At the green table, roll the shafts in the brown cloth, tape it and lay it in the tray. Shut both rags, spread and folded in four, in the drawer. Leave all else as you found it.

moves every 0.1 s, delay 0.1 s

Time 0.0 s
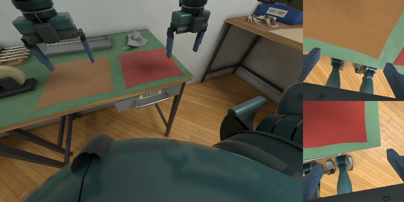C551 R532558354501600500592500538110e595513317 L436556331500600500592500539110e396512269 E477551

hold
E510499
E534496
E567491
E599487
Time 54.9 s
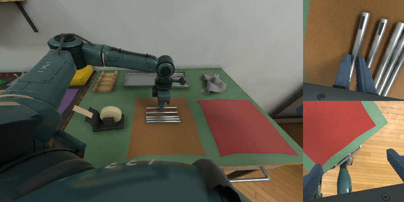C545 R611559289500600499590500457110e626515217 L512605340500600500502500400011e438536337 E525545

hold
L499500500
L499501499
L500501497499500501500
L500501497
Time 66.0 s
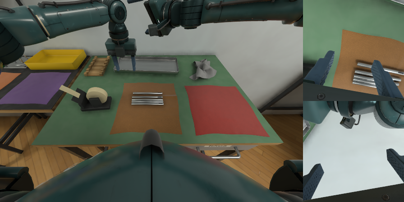C550 R490532382435523572459409492110e587510302 L470580363500600500600500499065e418524310 E500550

R507504498475527508500e485490501
R506508487476524504500e485488500
R509516481474524503500e486490500
R518525485469529508500e487497503
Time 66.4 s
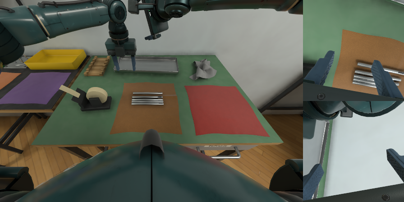C550 R493536379461547579474412539110e581506302 L470580363500600500600500499065e418524310 E500550

R526534494466536516500
R530537502468540521500
R529537503471540520500
R526534500474539518500
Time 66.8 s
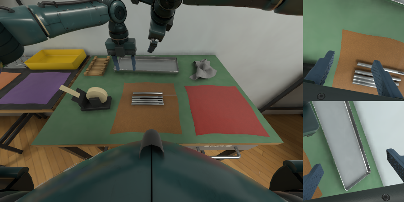C550 R505551377485575564530442575110e578510305 L470579363500600500600500499065e418524310 E500550

R524533496476538516500
R521530492478536513500
R518527489480534510500
R515524487481532508500
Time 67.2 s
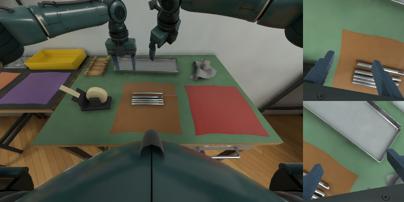C550 R514564374496591541578477559110e576516308 L470579363500600500600500499065e418524310 E500550

R513522487482529507500e498516505
R511518487484526505500e499515504
R510516488486523504500
R508513488487520502500
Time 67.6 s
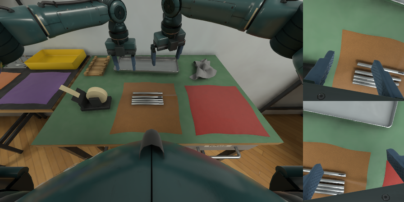C550 R519572369499598518596496526110e576522310 L470579363500600500600500499065e418524310 E500550

R506511489489518501500
R504508491491514501500
R504506492493511501500
R503504494494508500500
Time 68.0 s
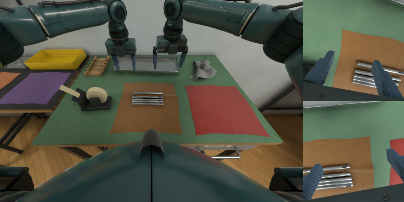C550 R521576364500600504600500504110e575525311 L470579363500600500600500499065e418524310 E500550

R502503496496505500500
R500501498498503500500
R500500500
hold
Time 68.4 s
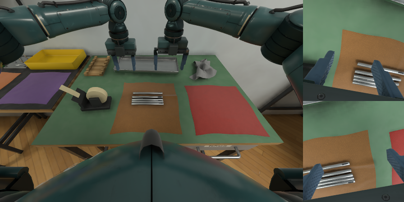C550 R521577363500600500600500499110e575525311 L470579363500600500600500499065e418524310 E500550

hold
R500503501500499500495 L500503501
R501508501500500500480 L501506502
R501514502500500500500 L502512503
R502519503500500500479 L502516504
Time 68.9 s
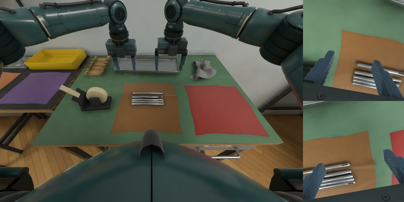C550 R522579364500600500600500499092e575527311 L471581364500600500600500499065e419525310 E500550

R502523504 L502519506
R502524504501500500483 L502520506
R502525504 L502522505
R502526503 L502523504
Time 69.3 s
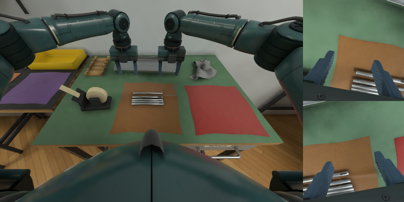C550 R522589365500600500600500499064e575532312 L472590366500600500600500499065e421530312 E500550

R501529502 L501527503
R500529501 L500529501e502512502
R500522501 L500523501e502507501
R500514501 L500513501
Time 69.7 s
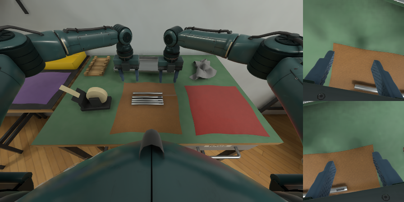C550 R523601366500600500600500499064e575538313 L472601367500600500600500499065e422535313 E500550

L500506500
R499502500
hold
hold
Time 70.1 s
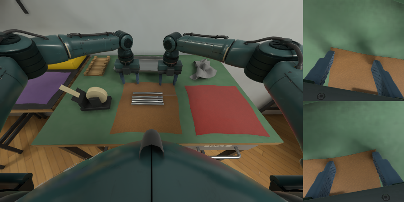C550 R523603366500600501600500499064e574539313 L472603367500600500600500499065e422536313 E500550

hold
R500501500 L500501500
R500502500 L500502500
R500504500 L500504500
R500504500 L500504500
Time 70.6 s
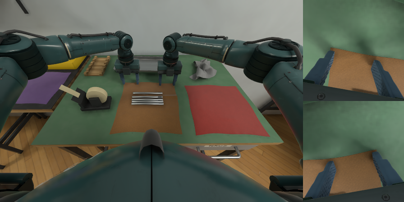C550 R523604366500600501600500499064e574540313 L472604367500600500600500499065e422536313 E500550

R501504500 L500504500
L500504500
L500504500
L500504500499500500497
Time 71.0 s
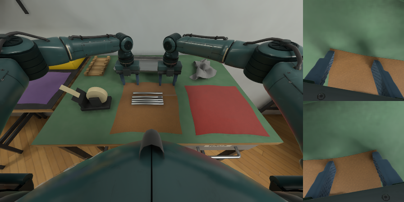C549 R523604367500600501600500499064e574540313 L472605367500600501600500499065e422537313 E500550

hold
hold
L500504500500500500500
hold
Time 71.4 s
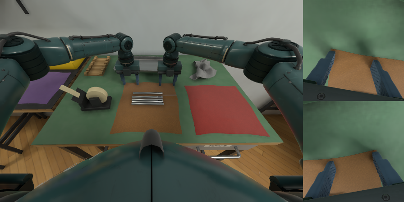C549 R523604367500600501600500499064e574540313 L472605367500600500600500499062e422537313 E500550

hold
hold
R500505500499500500494 L500504500500500500496
R500504500 L501504500
R499504500499500500493 L501504501499500500492
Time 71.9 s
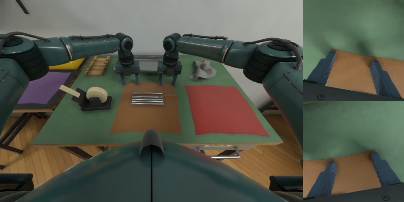C549 R523604367500600501600500499058e574540313 L472605367500600501600500499058e422537313 E500550

L501504501
R499504500500500500495 L501504500500500500495
R498504500 L501504500
R498504500500500500494 L501504500500500500494
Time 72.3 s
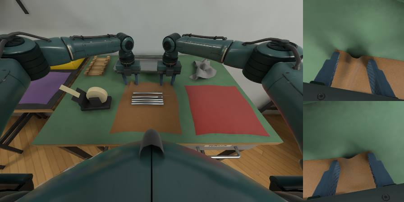C549 R522604367500600501600500499048e574540313 L473605367500600501600500499048e423537313 E500550

hold
R499505500499500500494 L501504500499500500495
hold
R499504499499500500495 L501504500499500500494
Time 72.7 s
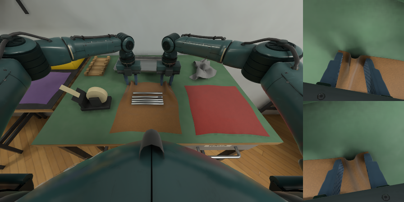C549 R521604367500600501600500499037e573540313 L473605367500600500600500499038e423537313 E500550

L502504500
R499504500500500500494 L502504500500500500495
R498505500
R499504500500500500495 L501504500500500500494
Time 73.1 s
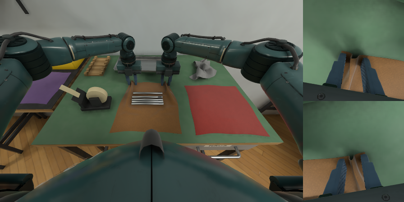C549 R521604367500600501600500499026e573540313 L474605367500600500600500499027e424537314 E500550

R499504500499500500500 L502504500
R499504500499500500494 L502504500499500500494
hold
R499505500500500500495 L501504500500500500495
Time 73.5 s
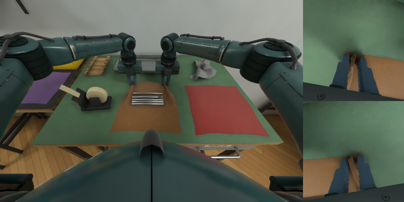C549 R520604367500600501600500500016e572540314 L475605367500600500600500499016e424537314 E500550

hold
R499504500499500499497 L501504500500500500497
R498504500
R498505500500500500495 L501504500499500500495
